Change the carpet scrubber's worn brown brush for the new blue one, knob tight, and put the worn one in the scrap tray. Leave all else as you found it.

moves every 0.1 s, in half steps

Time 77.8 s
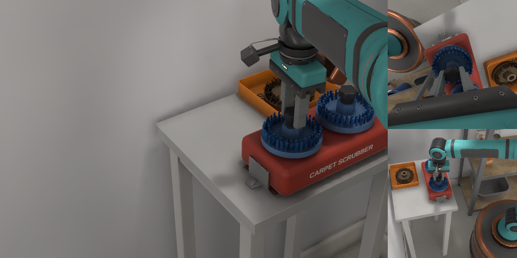C537 R542660468500600500471500596033

R498498495501640503500
R499498496500642500500
R498498496500642500500
R499498496500640500500
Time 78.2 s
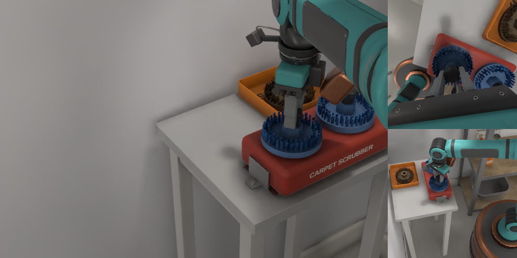C537 R542660468500600500549500587033

R498498496500640500500
R498498497500632500500
R498498496500596500500
R499498497500554500500
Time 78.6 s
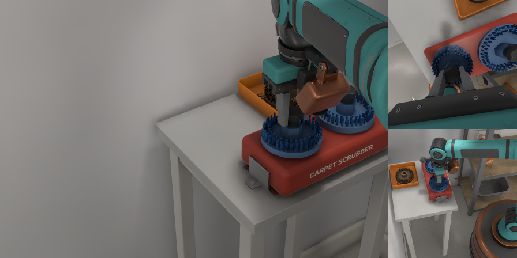C537 R542660468500600500593500537033

hold
hold
hold
hold
R499498497500476500510
